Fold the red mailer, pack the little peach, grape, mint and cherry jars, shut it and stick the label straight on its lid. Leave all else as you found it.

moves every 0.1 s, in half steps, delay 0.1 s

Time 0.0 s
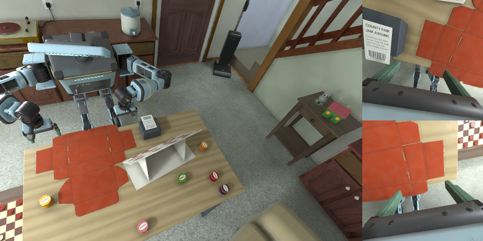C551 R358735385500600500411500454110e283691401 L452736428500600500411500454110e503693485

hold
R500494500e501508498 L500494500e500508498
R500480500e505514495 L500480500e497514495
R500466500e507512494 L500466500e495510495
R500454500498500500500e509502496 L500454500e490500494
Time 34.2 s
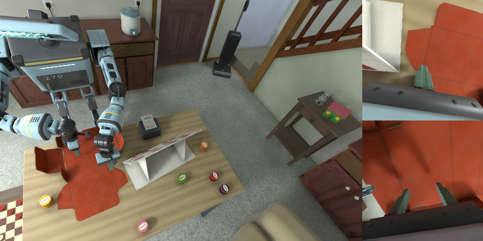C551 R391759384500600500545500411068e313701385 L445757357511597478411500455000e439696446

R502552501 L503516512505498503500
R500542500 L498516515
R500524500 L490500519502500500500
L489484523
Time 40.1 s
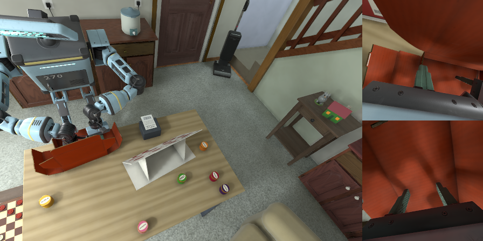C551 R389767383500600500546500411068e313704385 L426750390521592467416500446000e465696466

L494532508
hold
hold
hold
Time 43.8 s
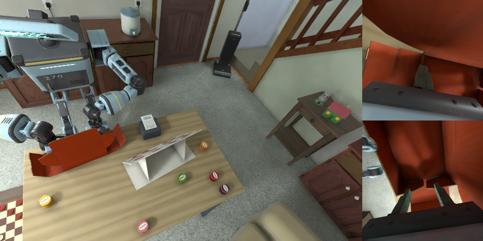C551 R372750371500600501554501416059e295694380 L425750392520593469415500447000e465695467

L544424543513500511500e539462542
L570444567517498516500e555470571
L581458577517498518500
L583474576517500518500
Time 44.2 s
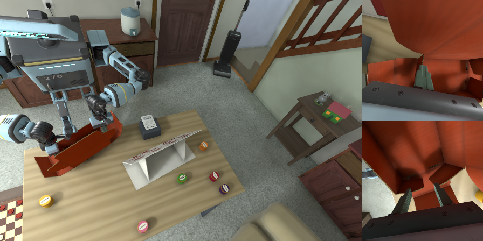C551 R373750371501600501553500415058e295694380 L432736401512596476415497448000e472689475

L583498570518502516500
L583524562518500516500
L577548551517500516500
L556572535511502512500e511516545
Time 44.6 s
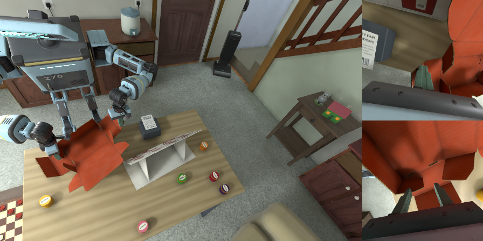C551 R372751371500600501553501415057e295694380 L449735417499599488415492448000e481688494

L530596519508502508500
L510588508505500505500
L502548501
hold
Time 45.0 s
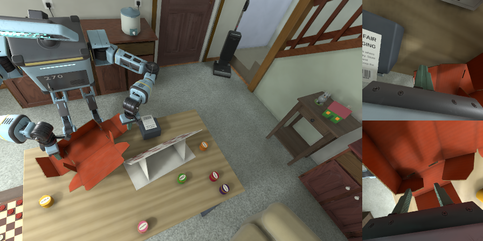C551 R372751371500600502553501415058e295694380 L457754423491599494415489448000e482695500

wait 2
L500502498
R499520502
R501516506 L500504498
R506514509 L500506498
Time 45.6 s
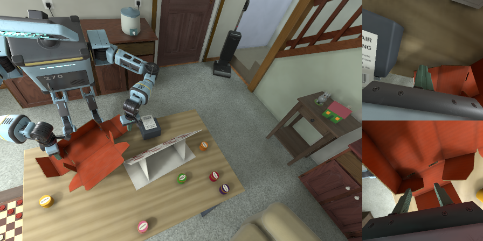C551 R372751371500600501553501415057e295694380 L457754423491599494415489448000e482695500

R509512510 L500506498
R507510511
R507510511 L497498497
R501506514 L494484493
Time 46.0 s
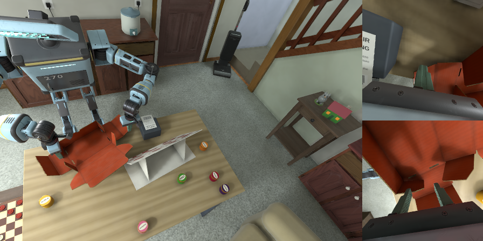C551 R374750373500600501553501415057e297694380 L457755423491599494415489448000e482695500

R486500520 L489462488
R476498527 L482446484
R470498530 L472436480
R471500532 L464436480
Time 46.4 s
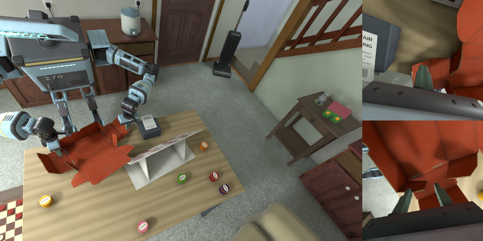C551 R371748377500600501553500415057e293694379 L454745420491599494416489448000e481692496

R471502532 L456440482
R478488526 L447450485e489476464
R492462518 L431464486
R515444509 L422480486
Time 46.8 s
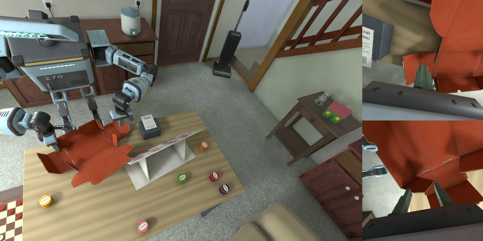C551 R366746383500600500553500415058e288692379 L443733416491599494415489448000e479687488

R544442501 L420494485
R552454495 L435500487
R530478497 L467502494
R506496500
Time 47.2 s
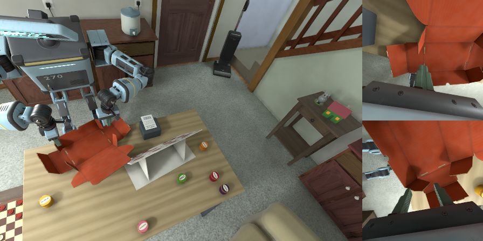C551 R374735384500600500553500415058e297688379 L428731413491599494415490448000e475688480

hold
hold
hold
hold
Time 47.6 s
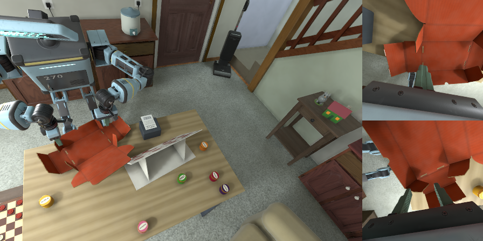C551 R374734384500600500553500415058e297688379 L428731413491599494415489448000e475688480

L500500502
hold
hold
hold
R525504494500490500540 L491504496500530498540
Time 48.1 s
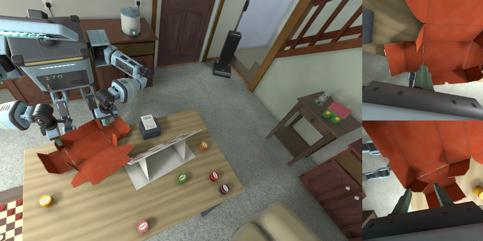C551 R374735384500600500553500415058e297688379 L428731413491599494415489448000e475688480

R551508489500478500540e549494504 L480506493499560496540e488496476
R561512489500474500540 L475510490500572494540e482494468
R555518490500478500537 L477508489500572494540e483498471
R540532496500484500500 L475508490499572494540e481500472
